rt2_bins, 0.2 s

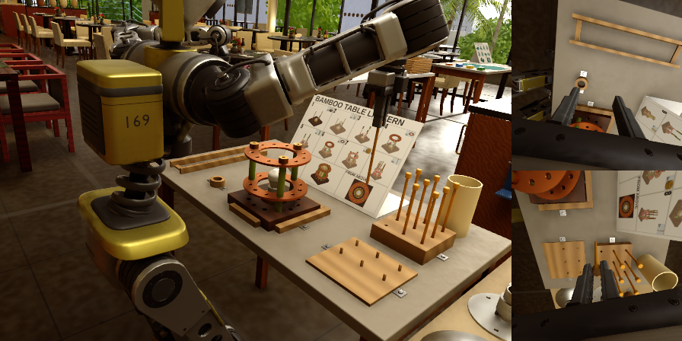R 490 -198 1061, 1 0 -100, 98 20 1, 12. L 346 300 1002, 1 0 -100, 100 1 1, 51. Base. Camera -325 -745 1297, 58 72 -38, 79 -61 7

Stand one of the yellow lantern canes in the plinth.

0 117 157 150 128 128 128 255 128 128 128 128 128 128 136 128 128 128
